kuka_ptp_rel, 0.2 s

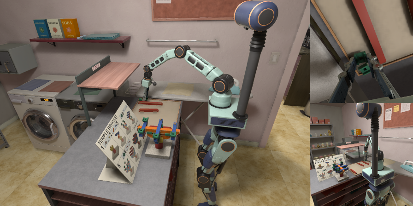R joints 29 58 9 68 -7 46 -13, 648 -258 55, 16 -2 -99, 13 99 0, 31. Torso joints 431. Base. Camera 182 1160 844, 22 -84 -50, -97 -24 -3

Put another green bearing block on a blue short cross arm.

PTP_REL {A1 -0.62, A2 -5.70, A3 0.49, A4 5.75, A5 -0.12, A6 0.44, A7 -0.26}
GRIP(22.2)
